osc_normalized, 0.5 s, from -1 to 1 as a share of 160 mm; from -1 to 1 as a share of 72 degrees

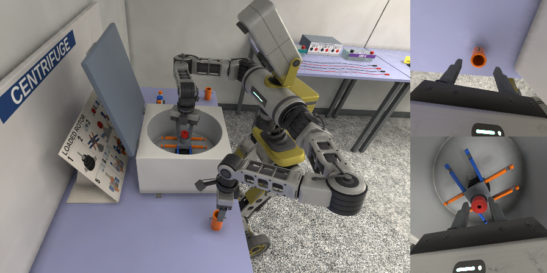R 389 -59 920, 0 0 -100, -85 53 0, 43. L 358 290 864, 0 0 -100, -40 -92 0, 72. Base. Camera 644 703 1585, -32 -70 -64, -94 34 10

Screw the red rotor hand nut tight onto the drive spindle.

[-0.003, 0.001, 0.001, 0.000, -0.004, 0.113, 0.52, 0.000, 0.000, 0.000, 0.000, 0.000, 0.000, -0.31, 0.000, 0.000, 0.000]
